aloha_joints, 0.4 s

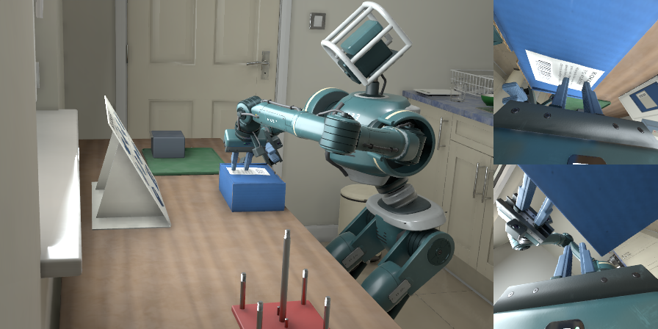R joints 43 67 -59 140 -42 14 -129, 319 -33 918, 17 99 -1, -48 7 -87, 15. L joints 104 29 -93 100 117 -65 150, 428 -17 896, -7 -50 -86, 99 -13 0, 26. Torso joints 222. Base. Camera 1072 1749 1376, -34 -91 -25, -94 34 4
[1.810, 0.511, -1.622, 1.742, 2.043, -1.132, 2.611, 0.24, 0.748, 1.165, -1.022, 2.442, -0.740, 0.242, -2.248, 0.14, 0.222, 0.000, 0.000, 0.000]

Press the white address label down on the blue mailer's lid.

[1.858, 0.553, -1.601, 1.854, 2.058, -1.136, 2.696, 0.24, 0.446, 1.399, -0.588, 2.497, -0.330, 0.398, -2.499, 0.17, 0.222, 0.000, 0.000, 0.000]
